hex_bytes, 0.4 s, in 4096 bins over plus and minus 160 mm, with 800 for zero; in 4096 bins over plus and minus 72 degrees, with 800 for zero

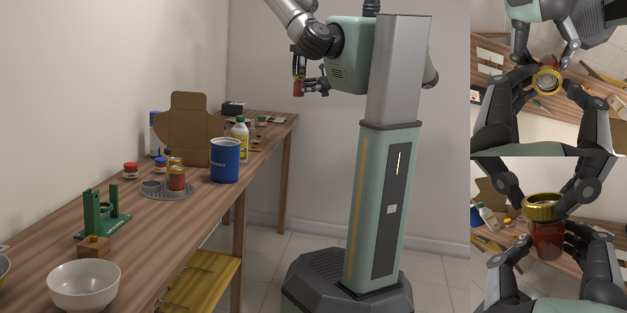R 314 366 2285, -96 20 -19, -19 0 98, 47, tips 0 -33 145, 23 31 147, 0 31 147, -23 31 146. L 307 298 2281, 1 100 2, 0 2 -100, 46, tips 0 30 144, 23 -24 146, 0 -33 147, -23 -25 145. Base. Camera 590, 1 29 96, 100 -4 0

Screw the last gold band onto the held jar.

800800800800800800BEB80080080080080F8048008008008008008008027F584A800800800C00800800800800800800800800800800800800800800800
